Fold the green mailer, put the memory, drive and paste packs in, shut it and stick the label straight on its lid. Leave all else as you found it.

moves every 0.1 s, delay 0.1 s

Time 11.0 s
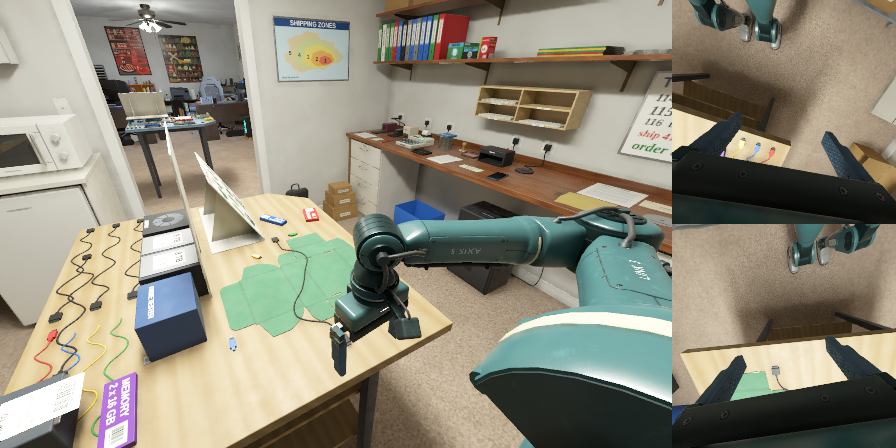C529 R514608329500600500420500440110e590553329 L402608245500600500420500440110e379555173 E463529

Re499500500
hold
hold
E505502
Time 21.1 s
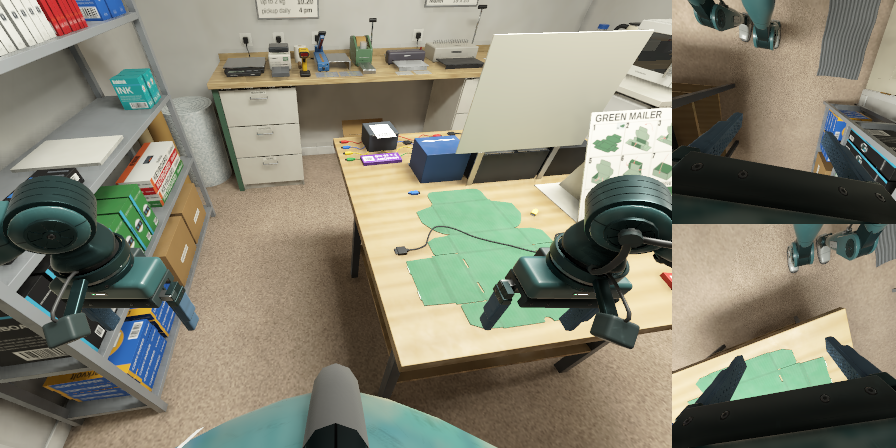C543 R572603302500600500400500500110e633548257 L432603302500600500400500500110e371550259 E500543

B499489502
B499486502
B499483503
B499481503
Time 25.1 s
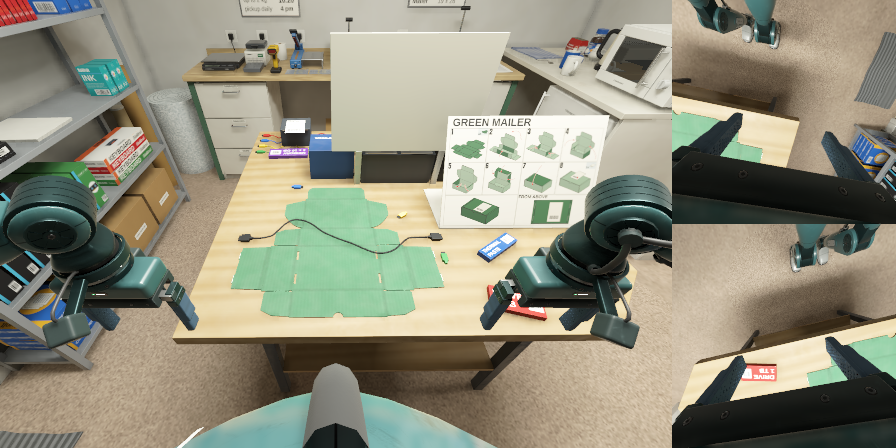C543 R572603302500600500400500500110e633548257 L432603302500600500400500500110e371550259 E500543

B499495500
hold
hold
hold
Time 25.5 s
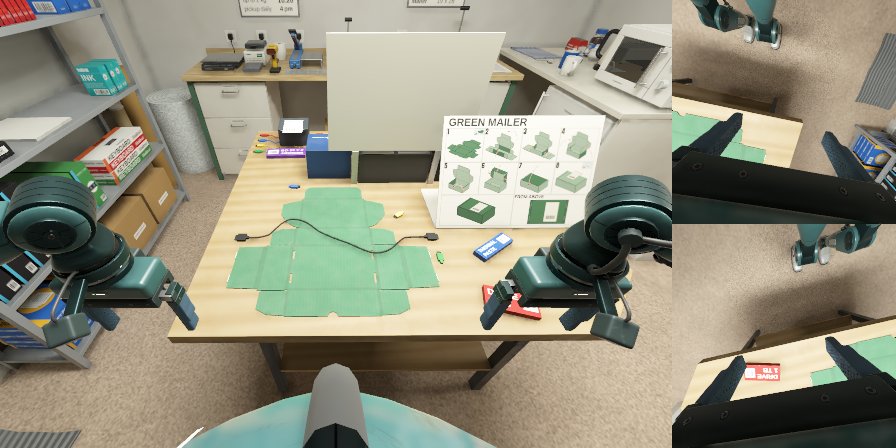C543 R572603302500600500400500500110e633548257 L432603302500600500400500500110e371550259 E500543

hold
R498502503500500500460 L502502503500500500460
R488509516500500500460 L512512520500500500460
R477517530500499500460 L524523538500499500460
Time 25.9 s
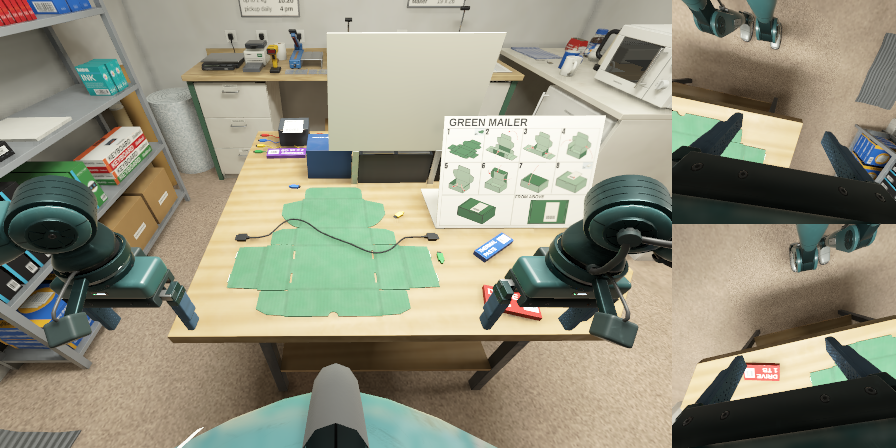C543 R572603303500600500400500500106e632548258 L432603303500600500400500500105e371550260 E500543

R471521538500499500460 L529528547500499500460
R470521538500500500462 L530528547500499500463
R471520536 L530527546
R471521537501499500500 L527526543501499500500
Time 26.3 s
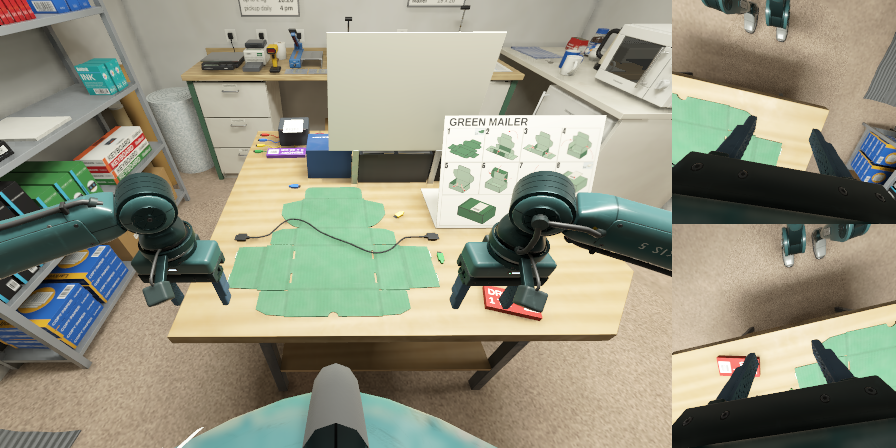C543 R558612319500600499400500499065e620558280 L445616324500600499400500499064e387562282 E500543

R471521538 L517516527
R473519535 L506505509
R483512520 L500500501
R494504507 L499500500
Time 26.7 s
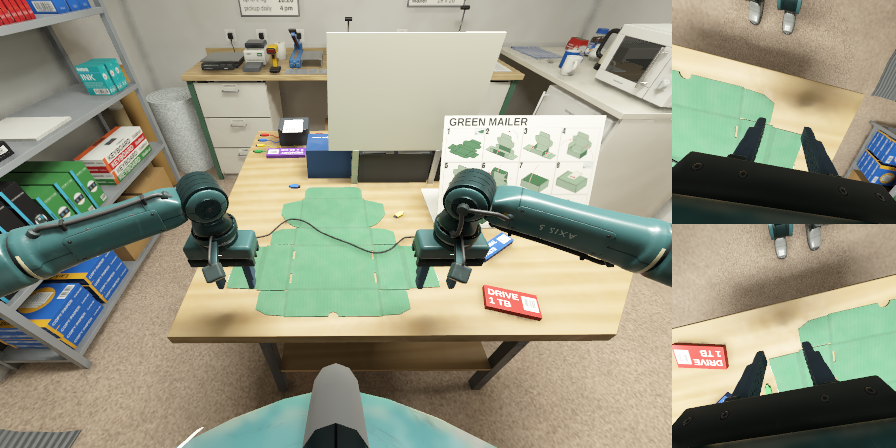C543 R547621334500600500400500498050e608563291 L451621333500600500400500498050e392565287 E500543

R500500501500500501500
hold
R501500500
hold
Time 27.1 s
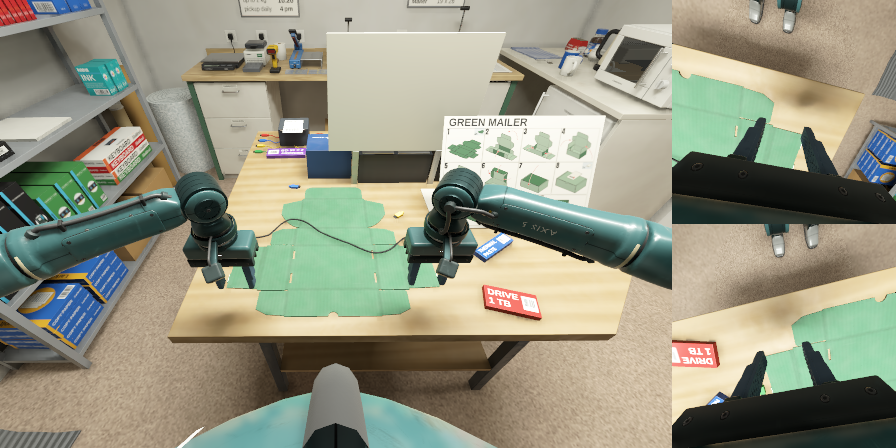C543 R546621335500600500400500498050e608563291 L451621333500600500400500498050e392565287 E500543

R501500504501500500460 L500500504501500500460
R503502523505500500460 L498503523505500501460e505497506
R505505544509500500460 L495505544509500501460e511498511
R506506554511500500464 L494505555510500500460e514500512
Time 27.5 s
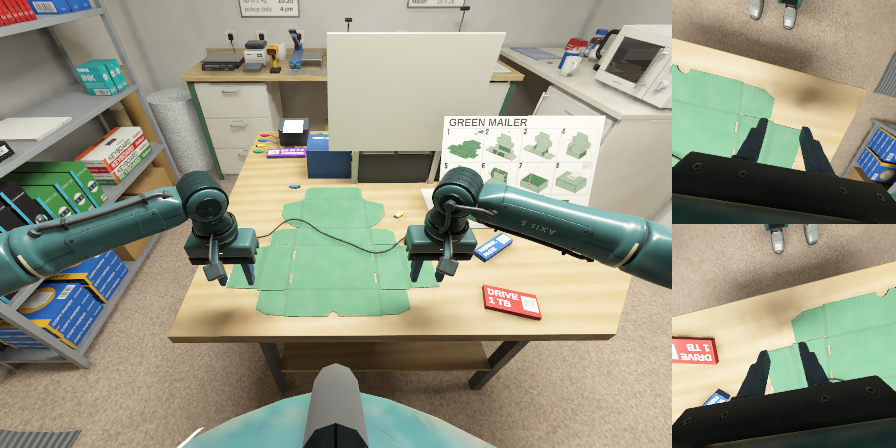C543 R547622342500600505400500498031e605563293 L451622340500600505400500498036e395564290 E500543

R506505555512500500500 L494506556511500500500e515501512
R506505554512500500500 L494506555512501500500
R506506554512500500500 L494506554512501500500
R506509554512500500500 L494509555512500500500
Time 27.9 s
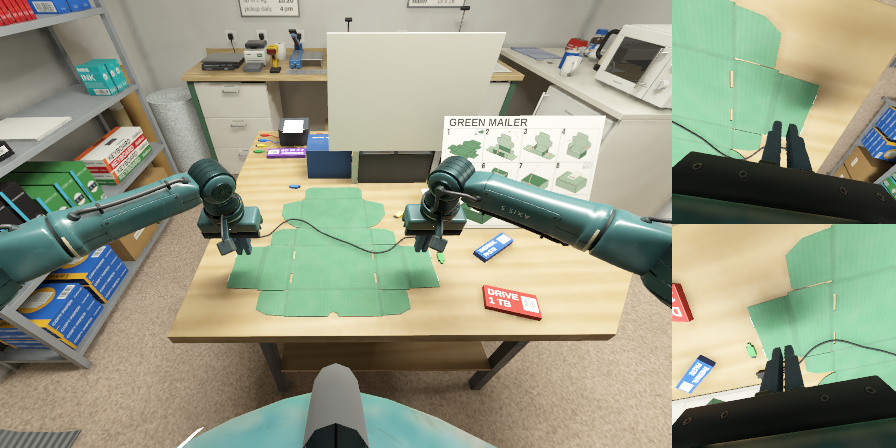C543 R549625366500598521400500498000e598564298 L448625364500598521400500498000e402565295 E500543

R506515550512500500500 L494515551512500501500
R504530534510500500500 L496529535510500501500
R502540517507500500500 L498539518507500500500
R501534506505500500500 L499534506504500500500e509513499
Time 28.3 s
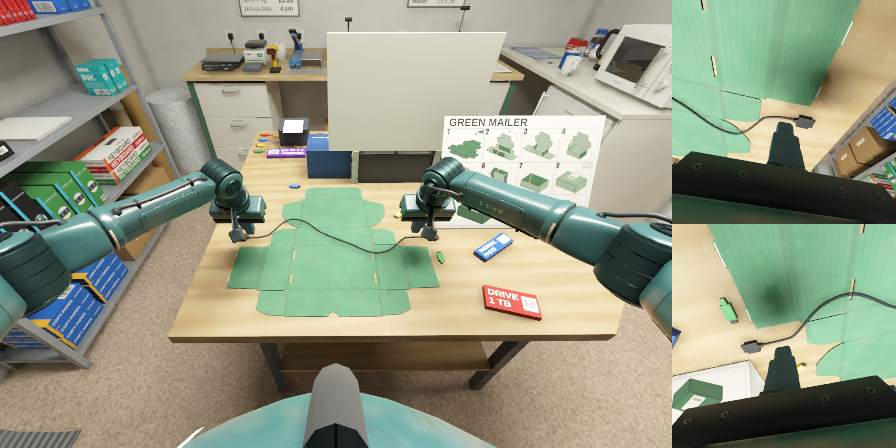C543 R551632382499594534400500498000e591567301 L446632381499594534400499498000e410569298 E500543

R500521502 L500521501e504506499
R500510500 L500510500
hold
hold
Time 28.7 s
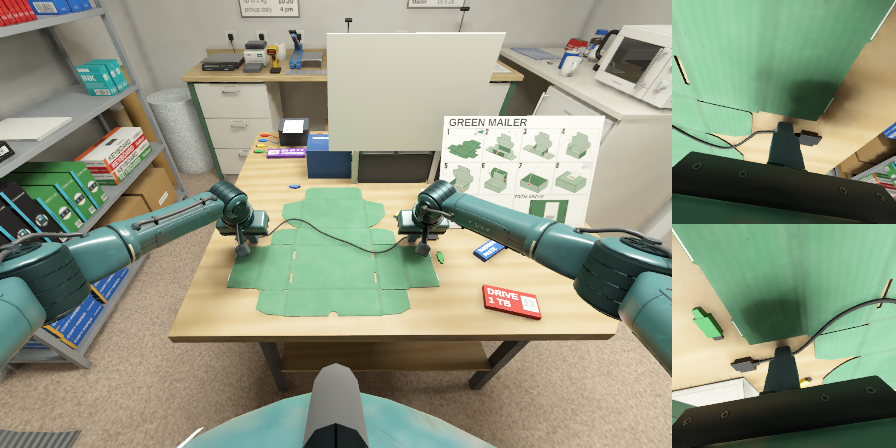C543 R551641385499592539400500498000e588571301 L445641384499593538400499498000e413572299 E500543

R500502497 L501503497
R501500493 L501500492
R501499484 L501500483
R500499476 L500500476
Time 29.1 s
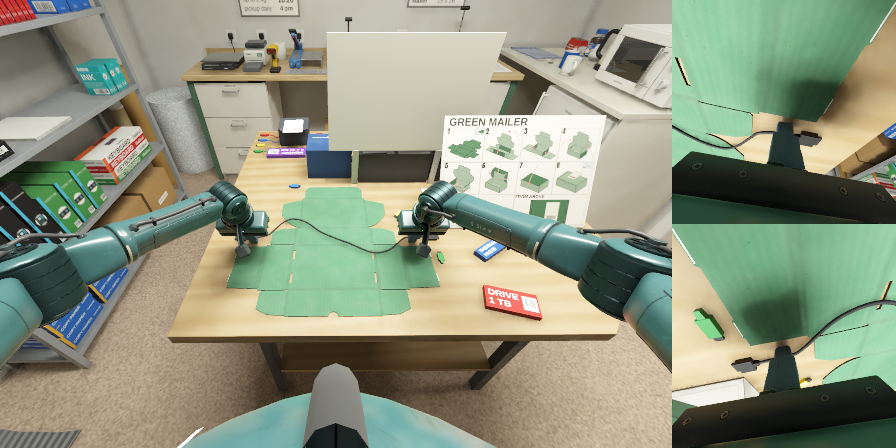C543 R552641383499592538400500498000e590571299 L445641382499593538400499498000e411572297 E500543

R500499474 L500500474
R501500474 L500500474
R501501475 L500500474
R500501475 L500500474
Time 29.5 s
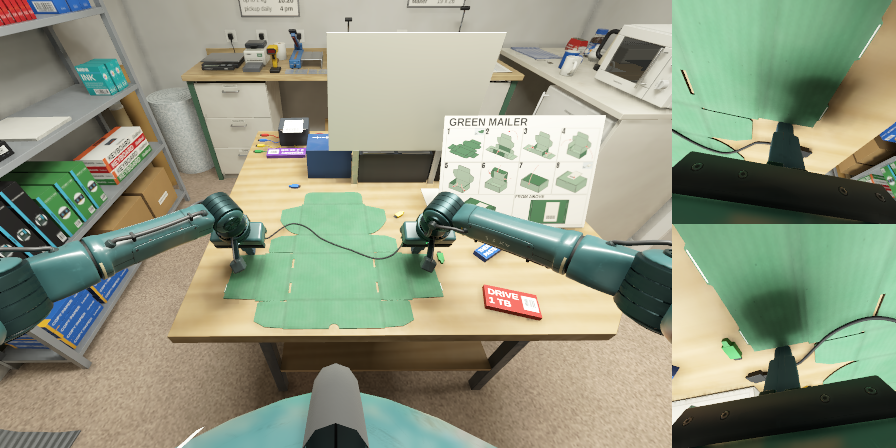C543 R552641372499592538400500498000e598571295 L446641371499593537400499498000e403573292 E500543

R500501474 L501500475
R500500476 L501501476
R500500486 L500501485
hold
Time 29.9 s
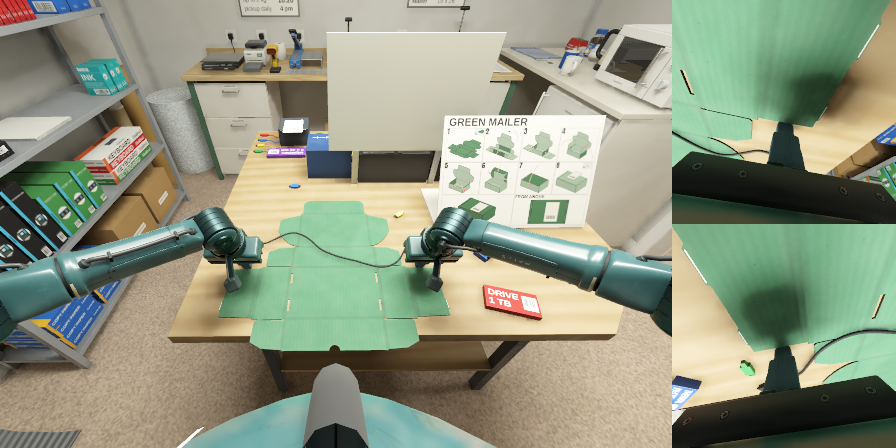C543 R552641361499592538400500498000e605571290 L446641360499593537400499498000e396573287 E500543

R500501500
hold
hold
R500489502 L500489502e498492502
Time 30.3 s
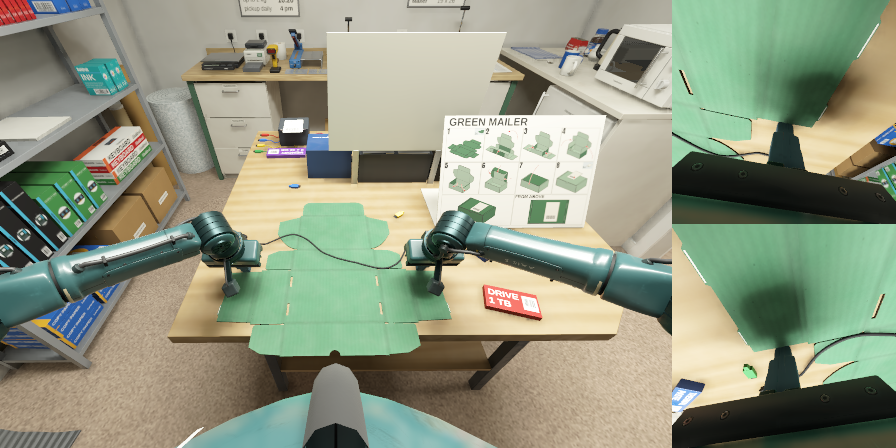C543 R552641360499592538400500498000e606571289 L446641359499593537400499498000e396573286 E500543

R499478503499500500540 L501478502500500499540
R492469498497500500540 L507469494500497496500
R483468491496500500540 L516468481499493493500
R470478483495500500540 L526478468499486485500
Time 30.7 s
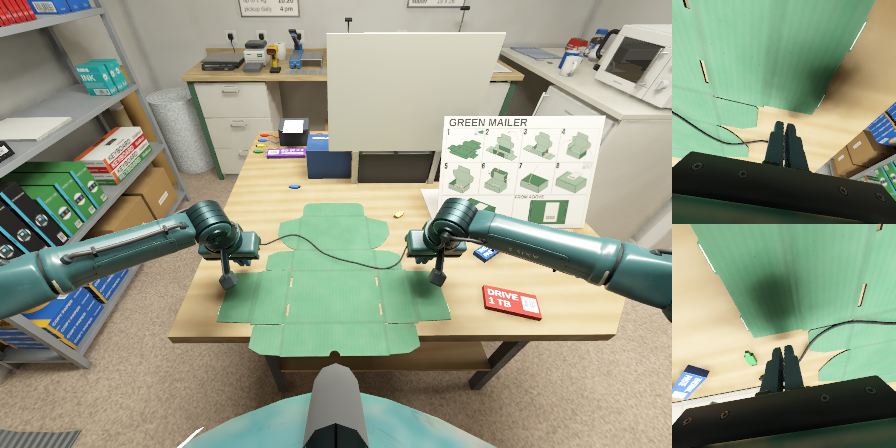C543 R551633360499593536400500498008e606568290 L447633358501593537400502497008e394570286 E500543

R460492477494499499540 L533491459499480478500
R455500475494499499540 L537499455498477474500e488513479
R455503475494500500540 L538500456498477473500e490515478
R456505475494500500540 L538500456498477474500e493519477
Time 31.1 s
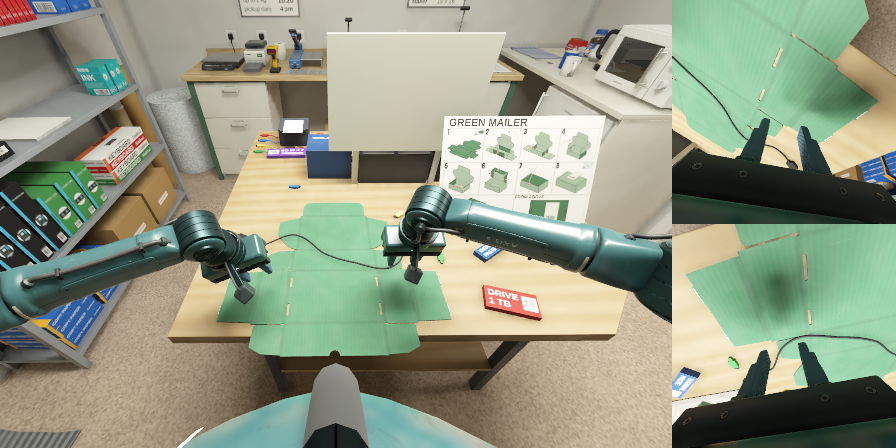C543 R532628350500596528400500498049e596568297 L463627339521590539413535466040e388574277 E500543

R458510476495500500540 L537500456498477474500
R469523482495500500540 L537501456498477474500
R482535489495500500534 L536501456498477474500
R492534495496500500500 L536503457498477474500
